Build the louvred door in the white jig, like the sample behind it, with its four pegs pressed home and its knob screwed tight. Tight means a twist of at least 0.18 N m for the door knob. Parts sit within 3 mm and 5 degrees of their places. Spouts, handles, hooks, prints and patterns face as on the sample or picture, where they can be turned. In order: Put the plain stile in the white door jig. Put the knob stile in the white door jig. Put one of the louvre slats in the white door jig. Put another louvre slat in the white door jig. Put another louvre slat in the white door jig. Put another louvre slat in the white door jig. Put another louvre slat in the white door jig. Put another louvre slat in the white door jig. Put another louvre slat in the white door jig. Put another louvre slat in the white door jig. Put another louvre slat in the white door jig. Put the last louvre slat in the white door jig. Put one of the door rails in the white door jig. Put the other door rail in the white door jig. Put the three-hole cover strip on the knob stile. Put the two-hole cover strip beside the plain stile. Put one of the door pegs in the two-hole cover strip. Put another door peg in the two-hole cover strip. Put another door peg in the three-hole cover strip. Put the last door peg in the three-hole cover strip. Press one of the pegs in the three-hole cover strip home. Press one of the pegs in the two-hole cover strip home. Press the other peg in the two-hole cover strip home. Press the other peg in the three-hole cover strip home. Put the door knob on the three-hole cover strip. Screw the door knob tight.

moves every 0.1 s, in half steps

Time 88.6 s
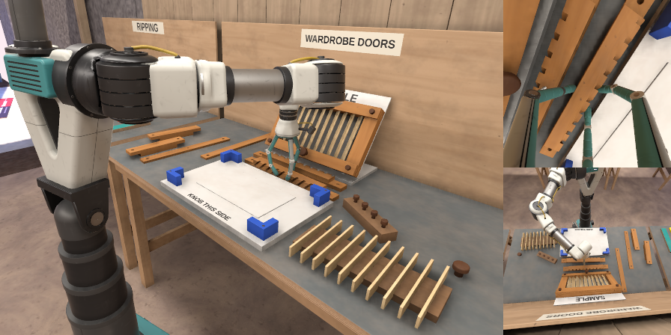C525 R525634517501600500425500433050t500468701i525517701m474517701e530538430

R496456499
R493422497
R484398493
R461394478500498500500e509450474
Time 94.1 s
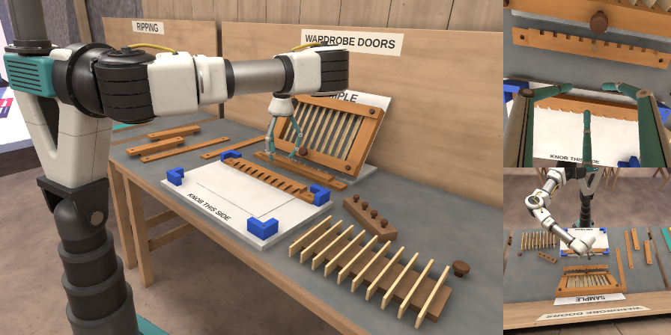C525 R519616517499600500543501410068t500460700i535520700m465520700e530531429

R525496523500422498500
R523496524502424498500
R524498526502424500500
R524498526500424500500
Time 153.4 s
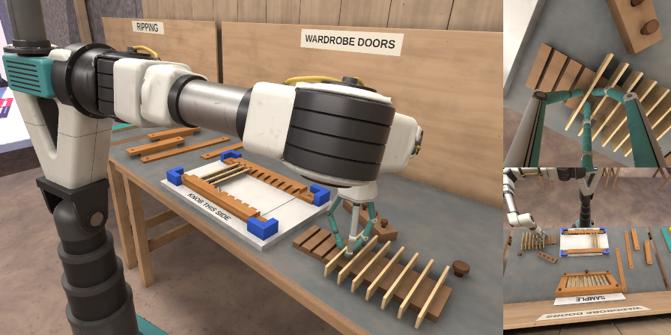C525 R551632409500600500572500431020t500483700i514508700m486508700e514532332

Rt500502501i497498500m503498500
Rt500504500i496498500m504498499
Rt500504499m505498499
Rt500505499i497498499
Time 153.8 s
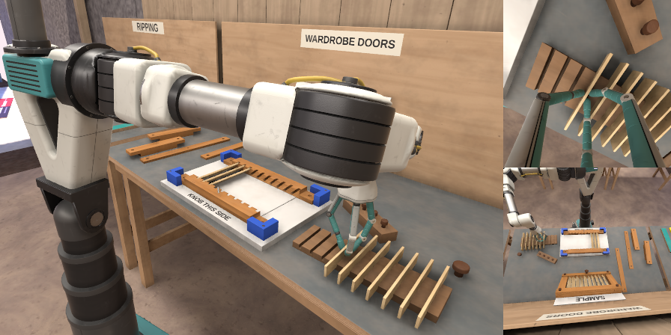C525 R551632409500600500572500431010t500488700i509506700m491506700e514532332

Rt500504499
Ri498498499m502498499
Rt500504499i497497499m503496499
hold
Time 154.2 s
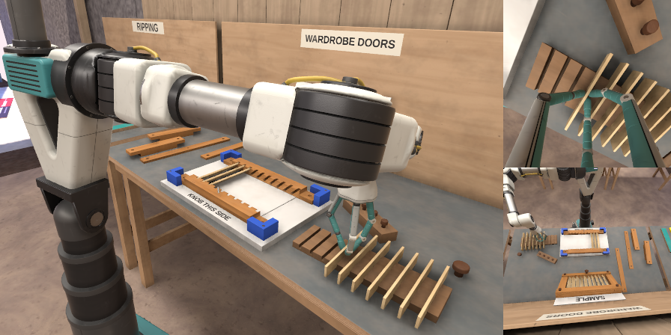C525 R551632409500600500572500431007t500489700i508505700m493505699e514532332

Ri497496500m501495500
Ri498496500
hold
hold
R496474499e494506493
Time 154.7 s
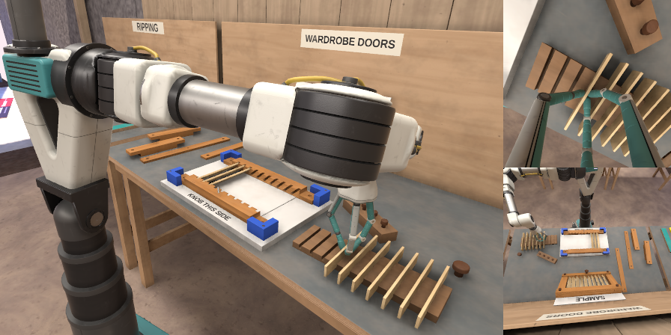C525 R552632409500600500572500431006t500489700i507504700m493504700e514532332

R494448501
R486414513502500502500
R474398530508500507500
R449416562513500514500
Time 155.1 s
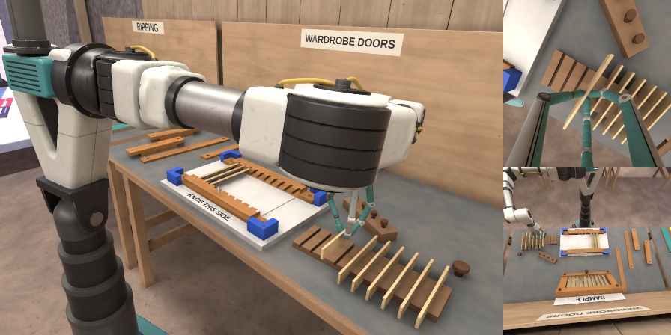C525 R549619412498600503572503431006t500489700i507504700m492504700e512532331

R427448593521502520500
R409480615524502526500
R401496625526502527500e532512538
R398502627528502529500e533514542
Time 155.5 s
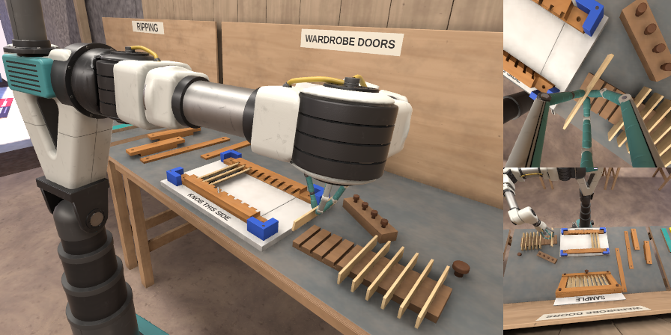C525 R534615431485598515570521432006t500489700i507504700m492504700e516532335

R396502630528502529500
R398504627528504529500
R396504628528504529500
R396506628530504528500
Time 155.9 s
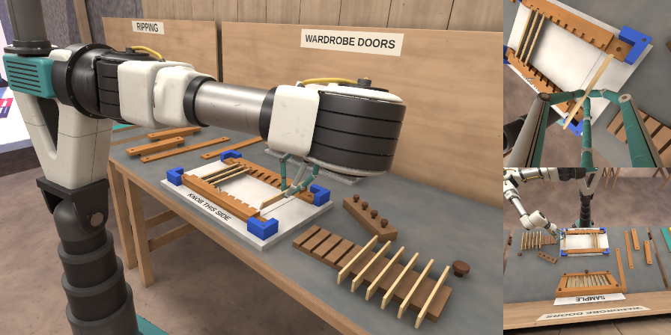C525 R517616452470591530564542436006t500489700i507504700m492504700e522534343

R396506628530504528500
R398506629530504528500
R398506629530502528500
R398510627530502526500
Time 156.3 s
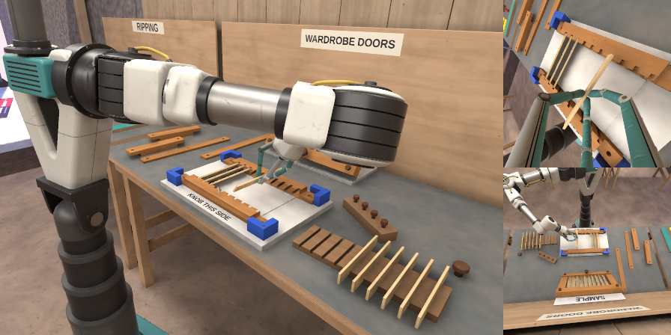C525 R499617474457579544555562443006t500489700i507504700m492504700e528537355

R404514618530504524500
R423524592523504520500e521528563
R447532560515502513500
R472528530509502506500
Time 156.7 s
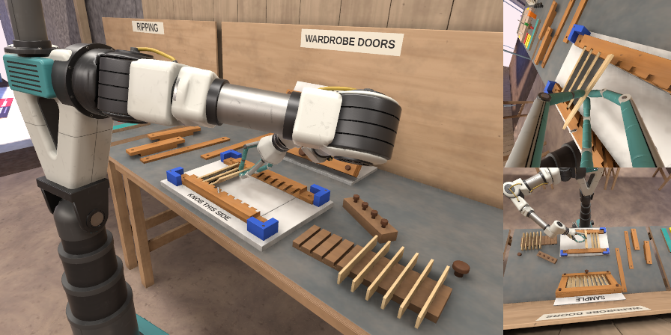C525 R487620489449568553547573450006t500489700i507504700m492504700e532541366

R486516513
hold
hold
hold
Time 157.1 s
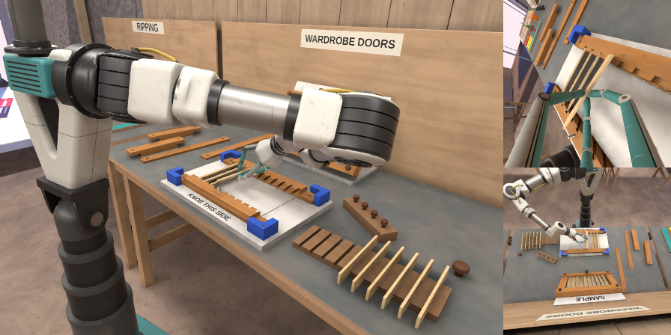C525 R486622491449567554546574451006t500489700i507504700m492504700e532543368

R496498501498496492500
R496500501497494484500
R496502501497494484500
R498504500500496488500
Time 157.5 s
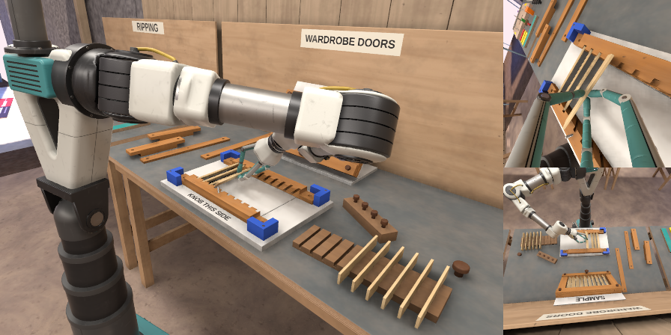C525 R487622491452571552552571452006t500489700i507504700m492504700e533542369

R495506497
R495504497500500498500
R493502497
R496502499496502503500
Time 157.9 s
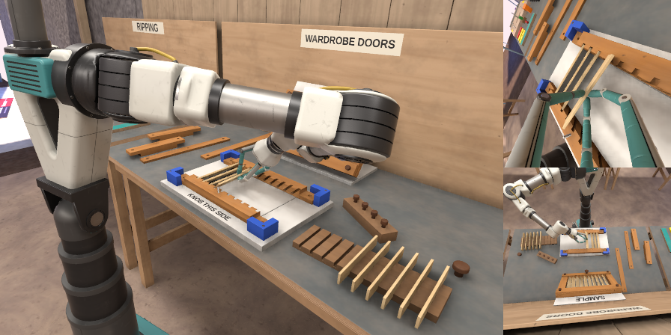C525 R486623490453571552553570452006t500489700i507504700m492504700e533542369

R496502499
R498502500496500503500
R496502503496500503500
R496502503
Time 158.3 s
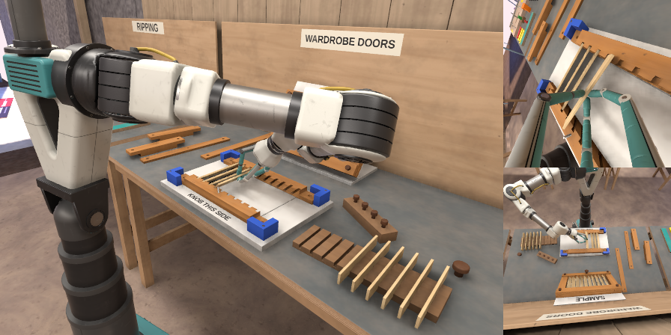C525 R486624490452571551551570450006t500489700i507504700m492504700e533542370

R495504505
R493506506
R488510511500498500500
R484514513
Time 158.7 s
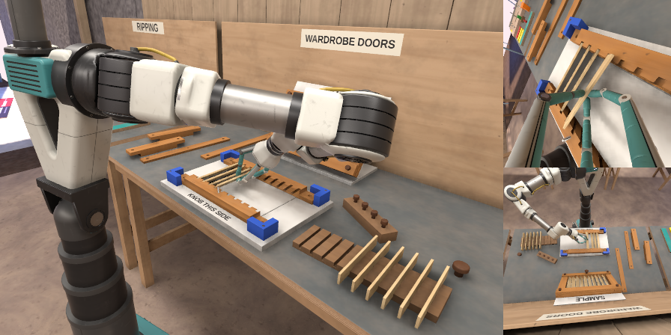C525 R485626491451571550551570450006t500489700i507504700m492504700e533543372

R483518516
R483518516
R484516513
R486512511
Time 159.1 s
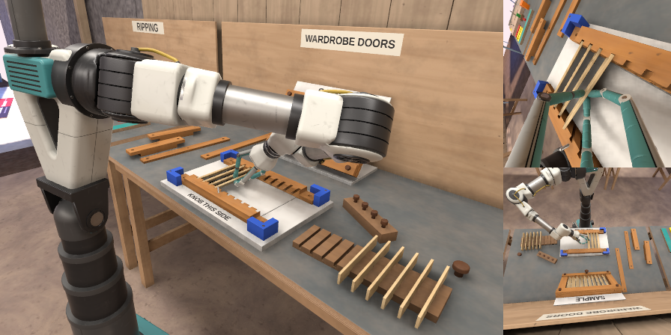C525 R483629494451571550551570450006t500489700i507504700m492504700e534545376

R489508508
hold
hold
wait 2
Rt500501500i501500500m500500499
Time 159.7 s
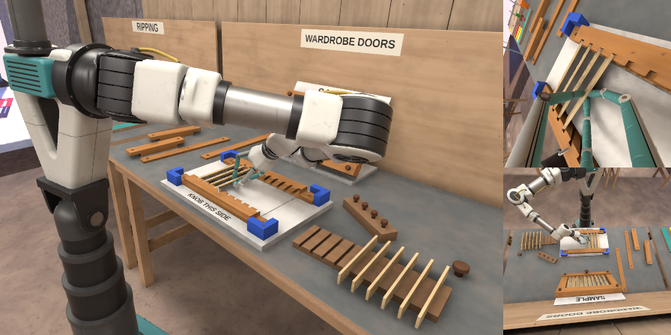C525 R482630495451571550551570450006t500489700i507504700m492504700e534545377

Rt500501500i500500501m500500501
R501492496t500499500i501500500m499500500
R506484489t500498500i501500500m498500500
R514464481t500497499i502501499m497501499
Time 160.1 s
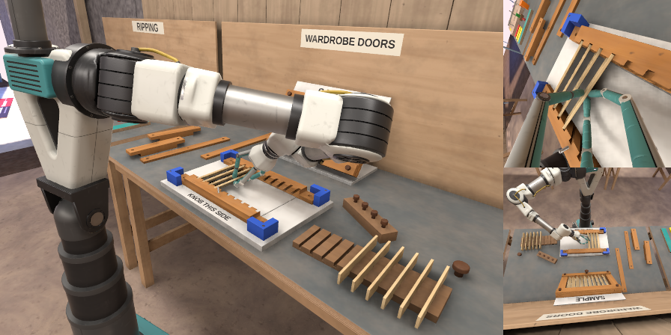C525 R483629494451571550551570450009t500486701i508505701m491505700e534545376

R523444471t500497500i503501500
R539436451495500495500t500495500i507504500m494504500
R555442429488500490500t500498500i506503500m495503500
R572458405483500485500i504502499m497502500
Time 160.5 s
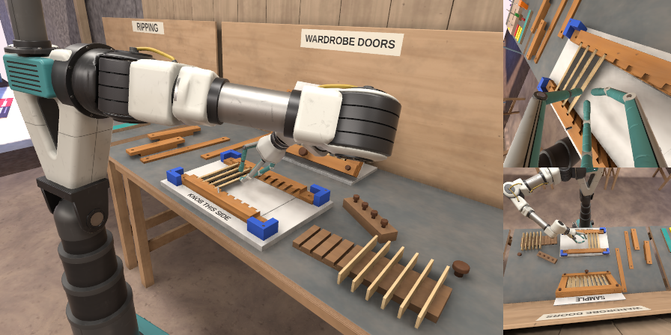C525 R489621488453574549553568449021t500482700i514508700m486508700e532541368

R583476391480500482500
R590488381477498478500
R591492379477498478500
R593494378475498477500
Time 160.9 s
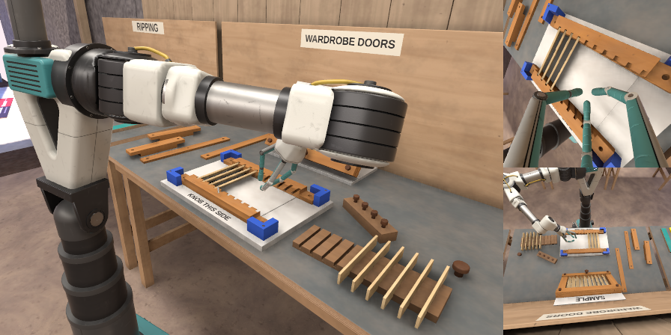C525 R506619466463584539561554441022t500483700i515509699m485508700e527536354

R593494378475500479500
R593494378475500477500e463490438
R593494378475498479500
R593494378475498477500
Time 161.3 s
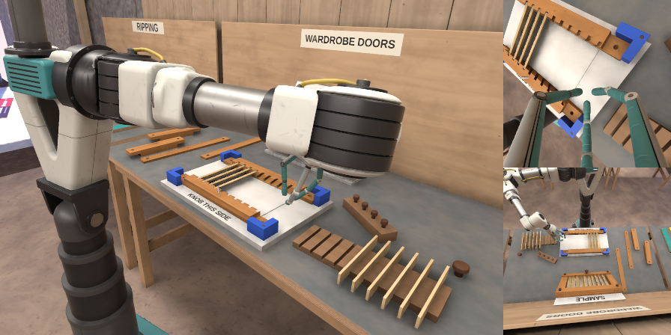C525 R523619446474593527566538435022t500483700i515509699m485508700e521534343

R593494378475498479500
R591494377475500477500
R591496377477500476500e469504457
R591496379477498476500
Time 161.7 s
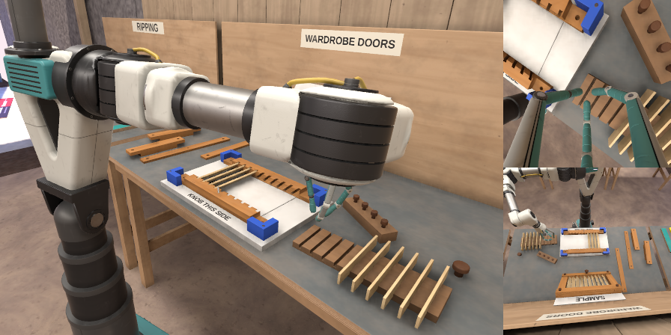C525 R539619425486598514570520432022t500483700i515509699m485508700e516532335

R592496381477498478500
R587504386477498480500
R577510398480500482500
R554524425485500485500
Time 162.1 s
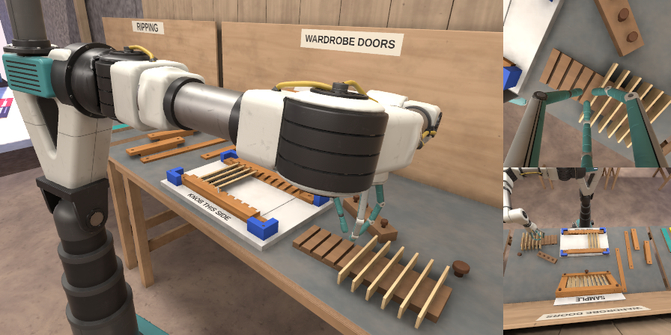C525 R554620407496600503572505431022t500483700i515509699m485508700e511533330

R531534455490500490500
R512530481
hold
hold
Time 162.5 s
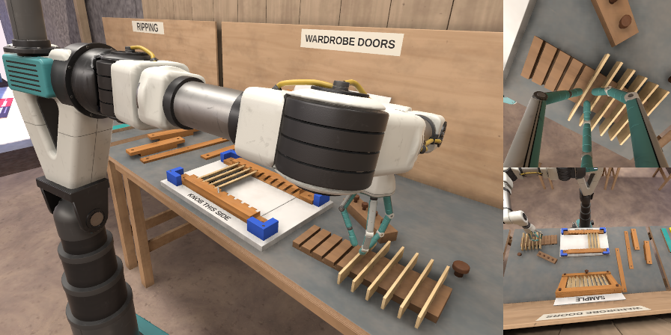C525 R557625403499600500573500431022t500483700i515509699m485508700e511532329

hold
hold
R498510500
R498524500e502508502
R498534500
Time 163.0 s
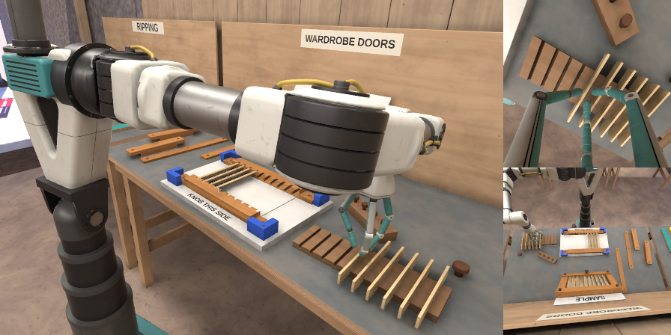C525 R557627403500600500573500431022t500483700i515509699m485508700e511532330

R498536500
R496526501502500498500
hold
hold
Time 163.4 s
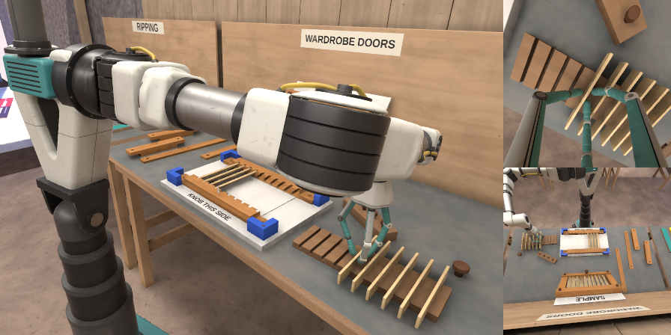C525 R558632403500600500573500431022t500483700i515509699m485508700e512533330

hold
hold
Rt500503500i498499500m503499500
Ri498499500
Rt500503500i498499501m503499500
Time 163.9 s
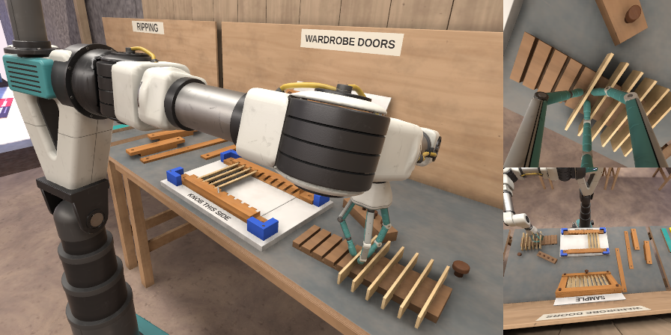C525 R557632403500600500573500431019t500484700i514508699m487508700e512533330

Rt500504500i498498501m503498500
Rt500504500i497498500m503498500
Rt500504500i496498500m503498500
Rt500503499i496498499m503498499
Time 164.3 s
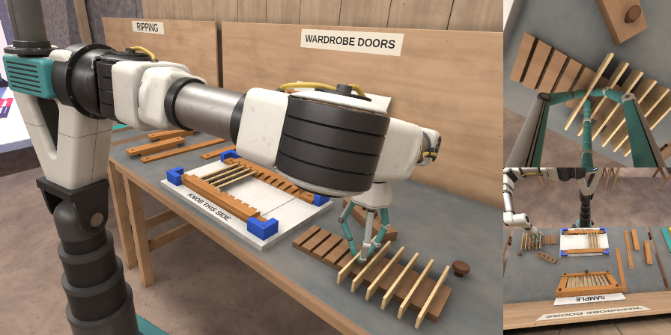C525 R557632403500600500573500431011t500489700i511506700m490506700e512533330

Rt500505498i496498499m504497499
Rt500506498i496496499m504496499
Rt500506498
Ri497495499m503495499
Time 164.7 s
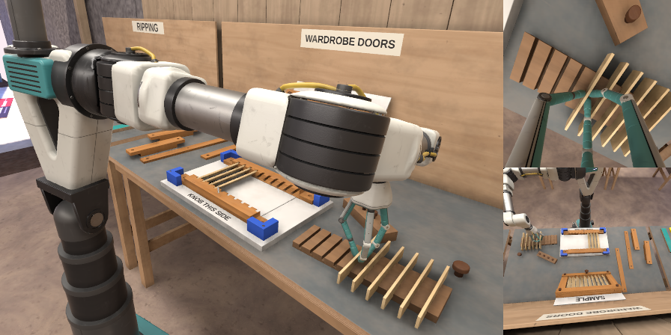C525 R557632403500600500573500431007t500490700i508506700m492506700e512533330

Ri497494498m502494498
Rt500505499i498494498
hold
R498484500
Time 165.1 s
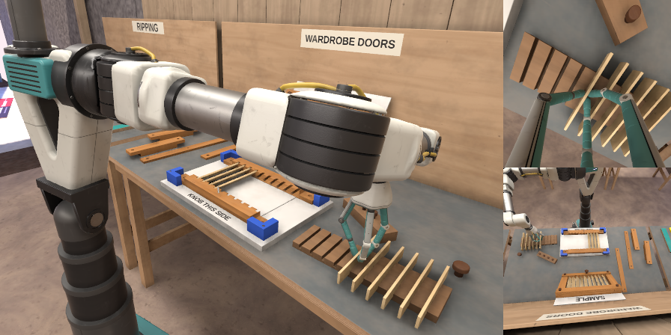C525 R557632403500600500573500431006t500489700i507504700m492504699e512533330

R498460500
R491430508500500502500
R482402520503500504500
R460406545508500511500
